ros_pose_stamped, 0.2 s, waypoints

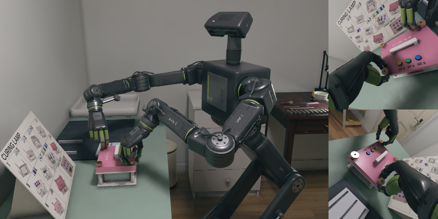R 582 -110 108, -1 0 -100, 5 100 0, 25, tips 15 26 124, 23 65 125, 6 68 125, -10 40 66, -22 39 60. L 511 83 107, 0 0 -100, -100 5 0, 24, tips 15 -27 125, 23 -66 126, 6 -66 126, -10 -40 66, -21 -39 60. Base. Camera 782 1142 661, -34 -89 -31, -93 36 -2
right_pose: {position: {x: 0.5815, y: -0.1097, z: 0.1084}, orientation: {x: -0.024, y: -1.000, z: 0.001, w: 0.003}}
right_gripper: {position: 0.0249}
right_thumb: {thumb_x: 0.0149, thumb_y: 0.0263, thumb_z: 0.1242}
right_index: {index_x: 0.0234, index_y: 0.0647, index_z: 0.1250}
right_middle: {middle_x: 0.0065, middle_y: 0.0677, middle_z: 0.1249}
right_ring: {ring_x: -0.0097, ring_y: 0.0403, ring_z: 0.0660}
right_little: {little_x: -0.0216, little_y: 0.0391, little_z: 0.0596}
left_pose: {position: {x: 0.5109, y: 0.0833, z: 0.1072}, orientation: {x: -0.690, y: 0.724, z: 0.002, w: 0.001}}
left_gripper: {position: 0.0237}
left_thumb: {thumb_x: 0.0154, thumb_y: -0.0272, thumb_z: 0.1248}
left_index: {index_x: 0.0235, index_y: -0.0661, index_z: 0.1258}
left_middle: {middle_x: 0.0065, middle_y: -0.0657, middle_z: 0.1257}
left_ring: {ring_x: -0.0096, ring_y: -0.0403, ring_z: 0.0660}
left_little: {little_x: -0.0209, little_y: -0.0389, little_z: 0.0600}
base: {forward: 0.0000, left: 0.0000, turn_left: 0.000}

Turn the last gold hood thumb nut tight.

right_pose: {position: {x: 0.5814, y: -0.1095, z: 0.1079}, orientation: {x: 0.128, y: -0.992, z: 0.001, w: 0.004}}
right_gripper: {position: 0.0190}
right_thumb: {thumb_x: 0.0149, thumb_y: 0.0303, thumb_z: 0.1242}
right_index: {index_x: 0.0234, index_y: 0.0617, index_z: 0.1250}
right_middle: {middle_x: 0.0065, middle_y: 0.0637, middle_z: 0.1249}
right_ring: {ring_x: -0.0097, ring_y: 0.0404, ring_z: 0.0653}
right_little: {little_x: -0.0216, little_y: 0.0391, little_z: 0.0597}
left_pose: {position: {x: 0.5113, y: 0.0834, z: 0.1069}, orientation: {x: -0.792, y: 0.610, z: 0.005, w: 0.004}}
left_gripper: {position: 0.0187}
left_thumb: {thumb_x: 0.0154, thumb_y: -0.0302, thumb_z: 0.1238}
left_index: {index_x: 0.0235, index_y: -0.0641, index_z: 0.1248}
left_middle: {middle_x: 0.0065, middle_y: -0.0637, middle_z: 0.1247}
left_ring: {ring_x: -0.0097, ring_y: -0.0405, ring_z: 0.0659}
left_little: {little_x: -0.0206, little_y: -0.0388, little_z: 0.0600}
base: {forward: 0.0001, left: 0.0000, turn_left: 0.000}
